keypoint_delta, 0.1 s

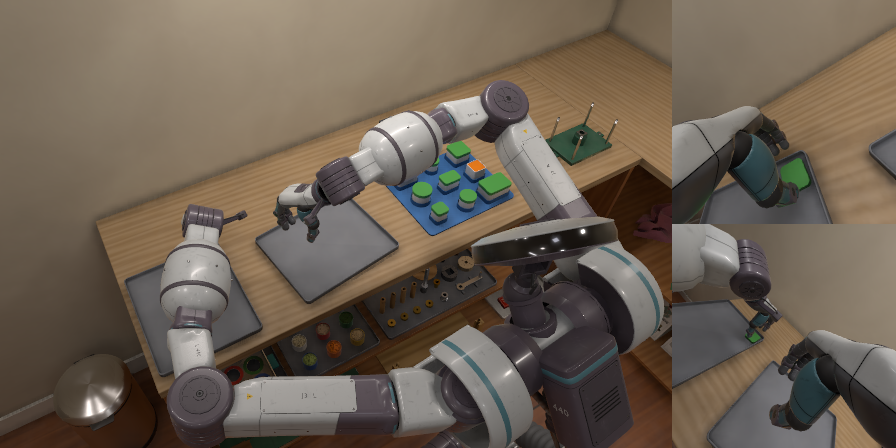R -104 1056 889, 0 100 0, -76 0 64, 53, tips 21 21 153, 34 95 155, 9 95 154. L -372 1197 947, -1 100 1, 58 1 -81, 59, tips 21 -18 153, 34 -98 155, 9 -97 154. Base. Camera 1248, -1 76 65, 100 1 0

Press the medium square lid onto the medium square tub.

R500500500503500498496501504t500500500i500500500m500500500 L486501515493504511491496510t500500500i500501500m500500500 B500500500
